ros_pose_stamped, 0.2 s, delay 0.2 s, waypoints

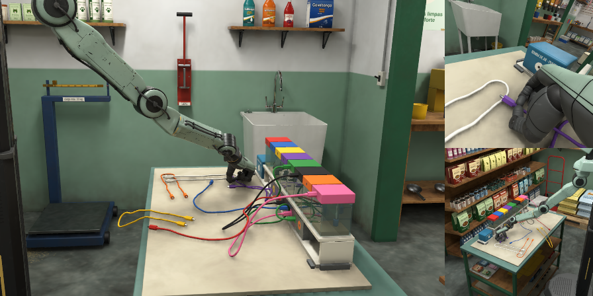R 758 177 9, -5 37 -93, 97 26 5, 0, tips 24 42 127, 26 60 129, 8 53 85, -14 48 76. Base. Camera 31 -1440 595, 37 90 -24, 93 -37 2
pose: {position: {x: 0.7575, y: 0.1772, z: 0.0088}, orientation: {x: -0.595, y: -0.781, z: -0.135, w: 0.133}}
gripper: {position: 0.0000}
thumb: {thumb_x: 0.0241, thumb_y: 0.0421, thumb_z: 0.1272}
index: {index_x: 0.0257, index_y: 0.0597, index_z: 0.1290}
middle: {middle_x: 0.0078, middle_y: 0.0525, middle_z: 0.0855}
ring: {ring_x: -0.0138, ring_y: 0.0482, ring_z: 0.0759}
base: {forward: 0.0000, left: 0.0000, turn_left: 0.000}

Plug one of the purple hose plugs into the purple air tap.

pose: {position: {x: 0.7575, y: 0.1772, z: 0.0138}, orientation: {x: -0.598, y: -0.778, z: -0.140, w: 0.134}}
thumb: {thumb_x: 0.0271, thumb_y: 0.0712, thumb_z: 0.1104}
index: {index_x: 0.0317, index_y: 0.0356, index_z: 0.1102}
middle: {middle_x: 0.0079, middle_y: 0.0526, middle_z: 0.0788}
ring: {ring_x: -0.0138, ring_y: 0.0492, ring_z: 0.0706}
base: {forward: 0.0001, left: 0.0000, turn_left: 0.000}
